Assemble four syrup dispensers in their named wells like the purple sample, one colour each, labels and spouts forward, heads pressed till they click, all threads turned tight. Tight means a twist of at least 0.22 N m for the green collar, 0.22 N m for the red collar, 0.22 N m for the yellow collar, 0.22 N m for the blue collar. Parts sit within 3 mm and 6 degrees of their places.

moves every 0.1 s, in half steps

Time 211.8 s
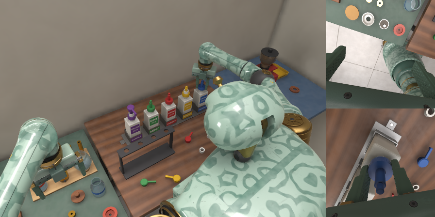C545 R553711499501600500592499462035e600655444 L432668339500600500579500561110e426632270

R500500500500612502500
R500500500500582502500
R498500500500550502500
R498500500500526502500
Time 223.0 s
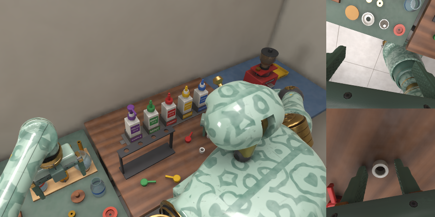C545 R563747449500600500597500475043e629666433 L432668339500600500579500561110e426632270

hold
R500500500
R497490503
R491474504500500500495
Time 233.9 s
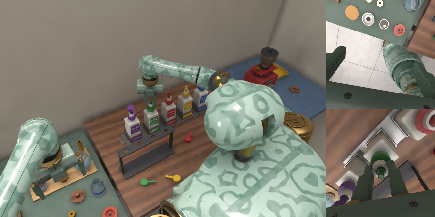C545 R490704460500600500600500502024e558651435 L432668339500600500579500561110e426632270

R502518500
hold
hold
hold
R502500500500500500528
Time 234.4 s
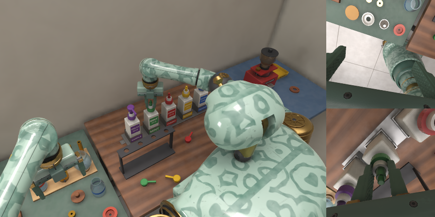C545 R490707460500600500600500501024e558653435 L432668339500600500579500561110e426632270

hold
hold
R500500498
R500486498
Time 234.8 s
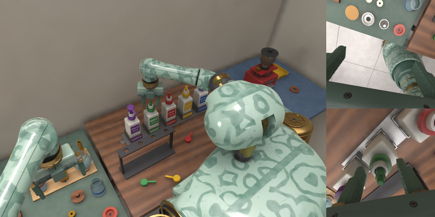C545 R490707459500600500600500501052e558653435 L432668339500600500579500561110e426632270

R500464500
R500440484
R499420455
R498426422
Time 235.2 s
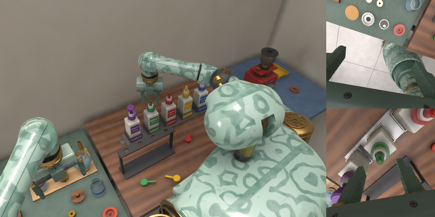C545 R489695455500600500600500501052e559647436 L432668339500600500579500561110e426632270

R495450388
R496478367498486499500
R496498359498462499500e488504495
R495514361498436500500e476524487
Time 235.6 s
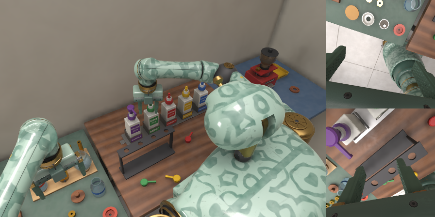C545 R488689429500600501599500514052e560643437 L432668339500600500579500561110e426632270

R494530364498414500500e466540479
R493546370500402498500e460556471
R495560378500396498500e458570463
R496572392500394500500e465584457
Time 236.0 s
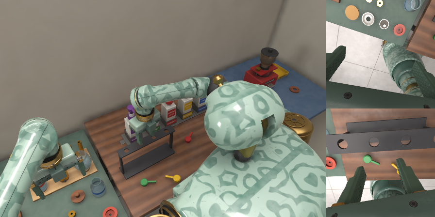C545 R487698401500600501566499575052e552655431 L432668339500600500579500561110e426632270

R495586404498396500500e473598449
R495602421498400500500e486608442
R498616441500408500500e501614436
R499608463500428502500
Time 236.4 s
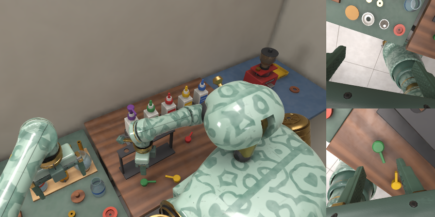C545 R486720383501600500497500600052e548677418 L432668339500600500579500561110e426632270

R500582482500454502500
R501548496500476502500
R502520500500490500500
hold
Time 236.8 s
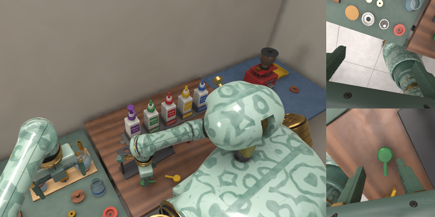C545 R486732381500600500473500596052e551687412 L432668339500600500579500561110e426632270

hold
hold
R497514505
R494530510500502502500
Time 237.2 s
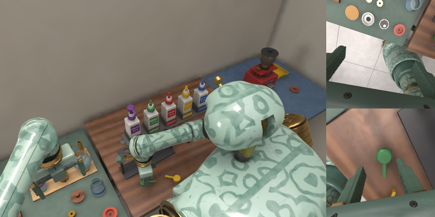C545 R486735382500600500474500596052e551687412 L432668339500600500579500561110e426632270

R495548512
R496556509
R499548504
R500532500
